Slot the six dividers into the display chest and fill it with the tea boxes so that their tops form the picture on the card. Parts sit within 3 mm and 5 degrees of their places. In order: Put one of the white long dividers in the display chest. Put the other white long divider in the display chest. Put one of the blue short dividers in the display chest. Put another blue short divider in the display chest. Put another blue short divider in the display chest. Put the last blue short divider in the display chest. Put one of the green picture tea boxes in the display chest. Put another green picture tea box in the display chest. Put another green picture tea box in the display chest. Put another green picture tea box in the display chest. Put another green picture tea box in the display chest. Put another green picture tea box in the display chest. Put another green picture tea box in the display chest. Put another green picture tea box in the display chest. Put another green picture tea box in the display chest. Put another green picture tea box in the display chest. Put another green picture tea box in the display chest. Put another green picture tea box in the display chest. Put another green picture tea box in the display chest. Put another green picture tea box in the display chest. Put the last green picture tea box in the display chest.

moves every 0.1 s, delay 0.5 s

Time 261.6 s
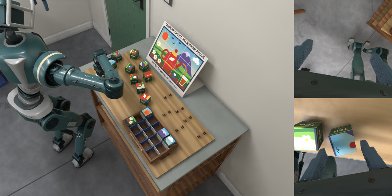C554 R432782488499600500584501446064e459714419 L321729604501600501581500442110e257668563

R500506500500500500479
R500503500
hold
hold
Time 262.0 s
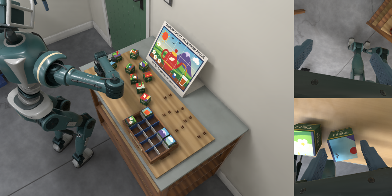C554 R432788489499600500585500447064e460715420 L321729604501600501581500442110e257668563

hold
hold
R500498500500500500496
R501492500
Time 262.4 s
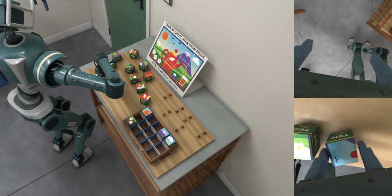C554 R432790488499600500585501447051e460716421 L321729604501600501581500442110e257668563

R502483498500502500500
R510468490500508499500
R520456480500515499500
R531457469500522498500
R539465460499528498500
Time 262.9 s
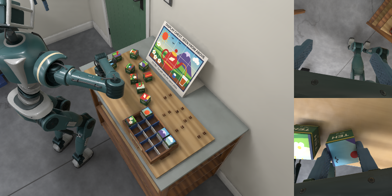C554 R432789488499600500585501447047e460716421 L321729604501600501581500442110e257668563

R543479456499531498500
R544491456500532498500e468510462
R543498456500532497500e471512470
R544500456500532497500e474510475
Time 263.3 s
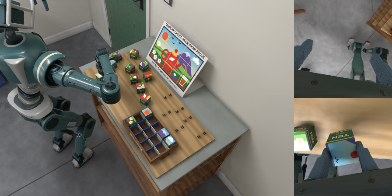C554 R439774483501600501575500434047e456714412 L321729604501600500581500442110e257668563

R544501456501532497500e476507479
R544501456501532497500e481506485
R544500456501532496500e486504490
R544500456501531496500e490503493
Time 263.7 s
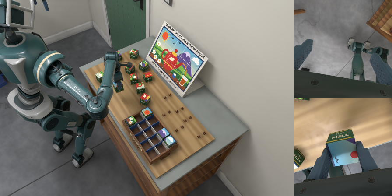C554 R457767464504600500538498408047e443716392 L321729604501600500581500442110e257668563

R545500456502532496500e494502496
R544501457503532497500e497501498
R544502457503531496500e503500502
R543504458502530496500e506499504
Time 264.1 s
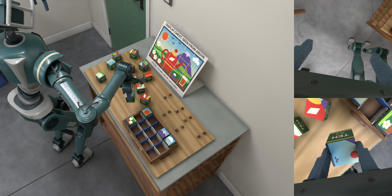C554 R476767445507600499492500400047e433720383 L321729604501600501581500442110e257668563

R538505463502527497500e508500506
R531504470502522497500
R521503480501515497500
R511502490500508498500
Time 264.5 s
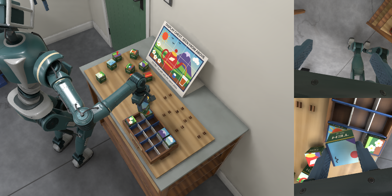C554 R495767427511599499447505416047e430721381 L321729604501600501581500442110e257668563

R505501497
hold
R500500500
hold
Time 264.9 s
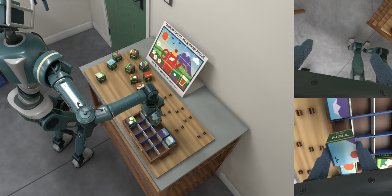C554 R510769412514599498420510441047e433720383 L321729604501600501581500442110e257668563

R500501500
R501507500
R502513500501500500500
R502518500
R501519500
R501515500
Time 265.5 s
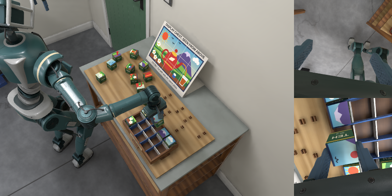C554 R511769410515599497418511444047e434720383 L321729604501600501581500442110e257668563

R500510500
R497505500
R495502501
R497503501500500502500
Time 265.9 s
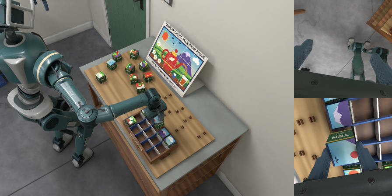C554 R512774410515599498418511444047e434720384 L321729604501600501581500442110e257668563

R500506500501500504500
R503510499501500507500
R504513499502500509500
R505514499501500508500
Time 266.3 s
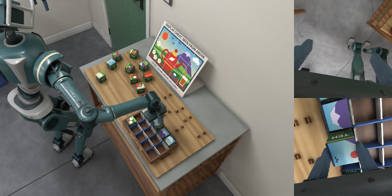C554 R512779410515599498418511444047e434720384 L321729604501600501581500442110e257668563

R504513499501500506500
R502510500
R500507500
hold
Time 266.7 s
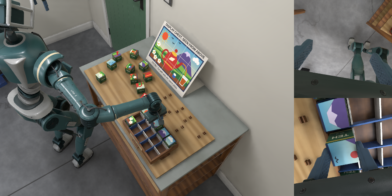C554 R511782410509600499417507444047e436719385 L321729604501600501581500442110e257668563

hold
hold
R500501500500500500517
hold
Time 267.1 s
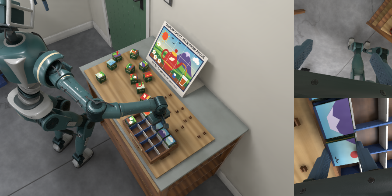C554 R513787410500600501417500444047e442718391 L321729604501600501581500442110e257668563

hold
hold
R500498500
R500492500e499505499
